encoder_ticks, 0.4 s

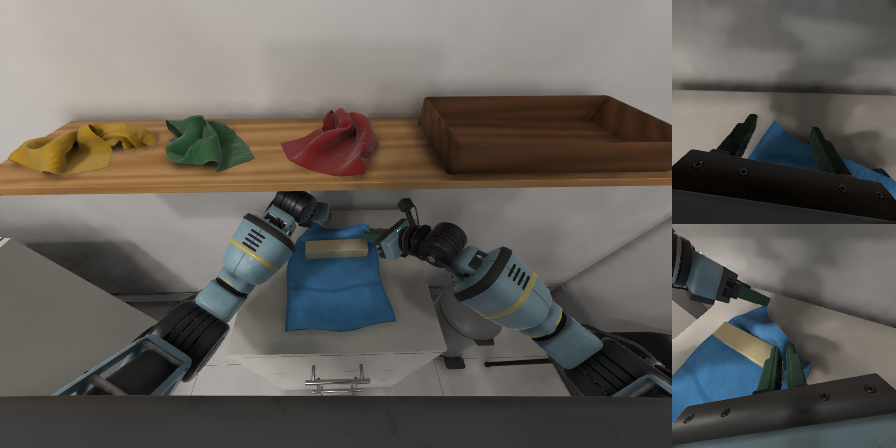R joints 57 34 -46 104 -137 46 4, 577 -96 833, 59 57 -57, 69 -73 -1, 8. L joints 65 2 -34 76 10 -74 22, 668 63 813, 59 -13 -80, -20 -98 2, 72. Torso joints 418. Base. Head 0 49. Camera 186 0 1323, 66 0 -75, 0 -100 0
2696,2436,1524,3229,489,2570,2096,8,2785,2072,1665,2918,2164,1207,2304,72,418,0,0,2048,2049,2603

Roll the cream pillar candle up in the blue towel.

2696,2436,1524,3229,491,2569,2096,8,2858,2010,1684,2739,2171,1162,2329,72,418,0,0,2048,2049,2602
